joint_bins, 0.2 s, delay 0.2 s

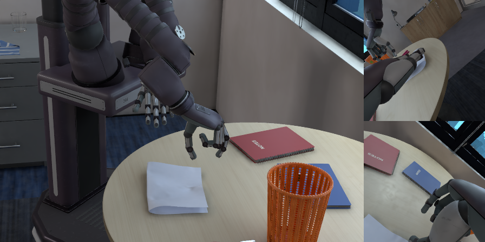R joints 37 27 21 95 15 33 -74, 606 -372 850, 7 5 -100, 79 61 8, 29, tips 15 10 140, 15 73 140, 6 35 80, -9 32 70, -22 32 63. L joints -90 52 -46 133 148 34 -138, 321 -208 794, 14 -18 -97, -59 78 -23, 32, tips 61 -118 82, 27 -159 110, 4 -171 116, -18 -161 111, -41 -136 96. Torso joints 447. Camera 1252 -1554 1589, -47 77 -43, 84 54 4

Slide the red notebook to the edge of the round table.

128 128 128 128 128 128 128 64 128 128 128 128 128 128 128 128 128 128 128 128 128 128 128 128 128 128 128 128 128 128 157 151 181 154 125 138 134 128 142 134 130 134 132 130 129 129 128
